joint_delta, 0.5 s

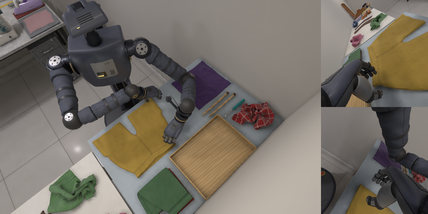R joints 83 -5 -90 103 88 -55 -8, 263 215 862, 0 0 -100, -41 91 0, 45, tips 15 17 125, 21 77 126, 4 77 125, -12 77 122, -28 80 110. L joints 35 44 -13 103 74 -91 -27, 521 268 868, 0 0 -100, -56 83 0, 45, tips 15 -17 124, 21 -77 125, 4 -77 125, -12 -78 122, -28 -80 110. Torso joints 587. Base. Camera 871 203 1835, -48 4 -88, 23 97 -8

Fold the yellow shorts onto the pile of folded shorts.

R465500465488470523484501t500500500i500500500m500500501r500500500l500500500 L475473484460490524416501t500501500i500500500m500500500r500501500l500500500 T499 B500500500
